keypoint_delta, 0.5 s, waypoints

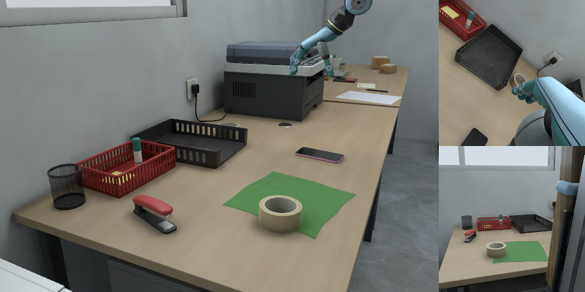R 281 195 1174, 0 100 0, -89 0 46, 96, tips 15 -12 123, 21 106 124, 4 106 125, -13 106 122, -28 104 102. Camera 483, -1 35 94, 100 2 0

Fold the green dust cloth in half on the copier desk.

R462538422501500516499499487t500507501i500493501m500495500r500495500l500497501
